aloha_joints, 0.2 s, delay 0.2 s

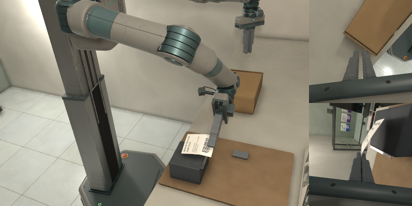R joints 87 22 -133 87 -107 111 78, 577 -399 144, -11 -91 -40, 5 40 -92, 0. L joints 66 39 -64 90 75 -97 -7, 660 249 184, 0 -8 -100, -80 -60 5, 10. Torso joints 862. Base. Camera 677 -1175 843, -29 78 -55, 96 28 -10
[1.160, 0.675, -1.125, 1.566, 1.302, -1.686, -0.122, 0.08, 1.520, 0.377, -2.316, 1.522, -1.867, 1.936, 1.359, 0.00, 0.862, 0.000, 0.000, 0.000]

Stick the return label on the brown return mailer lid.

[1.160, 0.674, -1.126, 1.564, 1.301, -1.685, -0.123, 0.08, 1.536, 0.383, -2.312, 1.536, -1.859, 1.949, 1.356, 0.00, 0.862, 0.000, 0.000, 0.000]
